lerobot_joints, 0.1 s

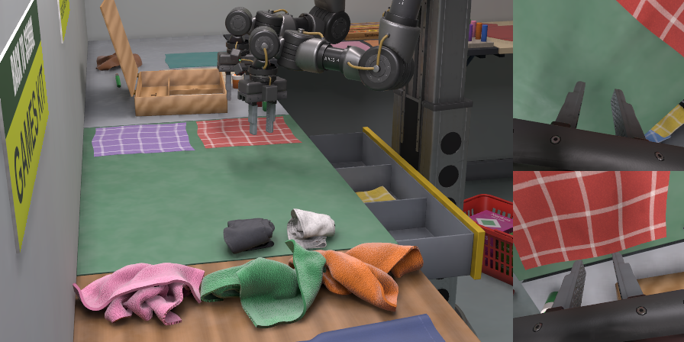R joints -10 13 -17 115 43 -102 -103, 331 -292 874, 5 -1 -100, 98 -18 5, 36. L joints 10 2 -53 96 35 -102 -62, 377 36 875, 4 1 -100, -98 -17 -5, 35. Torso joints 932. Base. Camera 1000 1771 1437, -31 -89 -34, -94 34 -1
{"right_j1.pos": -10.4, "right_j2.pos": 13.3, "right_j3.pos": -16.7, "right_j4.pos": 115.0, "right_j5.pos": 43.5, "right_j6.pos": -101.8, "right_j7.pos": -103.1, "right_grip.pos": 32, "left_j1.pos": 10.5, "left_j2.pos": 1.6, "left_j3.pos": -53.2, "left_j4.pos": 96.3, "left_j5.pos": 34.8, "left_j6.pos": -102.3, "left_j7.pos": -61.8, "left_grip.pos": 31, "t1.pos": 932.5, "forward.pos": 0.0, "left.pos": 0.0, "turn_left.pos": 0.0}

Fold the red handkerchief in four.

{"right_j1.pos": -8.9, "right_j2.pos": 13.1, "right_j3.pos": -18.2, "right_j4.pos": 114.1, "right_j5.pos": 42.5, "right_j6.pos": -101.9, "right_j7.pos": -102.4, "right_grip.pos": 32, "left_j1.pos": 10.5, "left_j2.pos": 1.4, "left_j3.pos": -53.3, "left_j4.pos": 96.2, "left_j5.pos": 34.6, "left_j6.pos": -102.3, "left_j7.pos": -61.9, "left_grip.pos": 31, "t1.pos": 932.5, "forward.pos": 0.1, "left.pos": 0.0, "turn_left.pos": -1.6}
